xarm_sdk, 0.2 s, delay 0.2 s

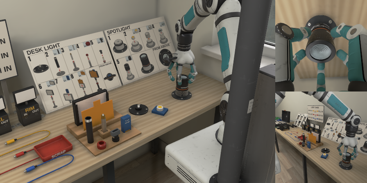R 586 -219 92, -1 0 -100, 57 -82 -1, 71, tips 0 -44 147, 41 -13 147, 26 35 146, -25 35 146, -40 -13 147. Base. Camera -424 683 753, 74 -47 -48, -55 -84 -2
arm.set_servo_cartesian([585.8, -219.4, 92.1, -179.6, 0.3, 34.9])
arm.set_gripper_position(380)
arm.move_thumb(0.0, -43.6, 146.7)
arm.move_index(40.6, -13.4, 146.6)
arm.move_middle(25.6, 35.2, 146.3)
arm.move_ring(-25.3, 34.7, 146.4)
arm.move_little(-40.5, -12.9, 146.5)
base.move(0.0, 0.0, 0.0)

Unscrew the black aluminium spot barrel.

arm.set_servo_cartesian([585.3, -219.3, 89.7, -179.7, 0.2, 34.9])
arm.set_gripper_position(326)
arm.move_thumb(0.0, -37.0, 146.8)
arm.move_index(35.5, -11.7, 146.7)
arm.move_middle(21.6, 30.3, 146.6)
arm.move_ring(-21.6, 30.2, 146.5)
arm.move_little(-34.4, -11.2, 146.8)
base.move(-0.2, -0.3, 0.0)
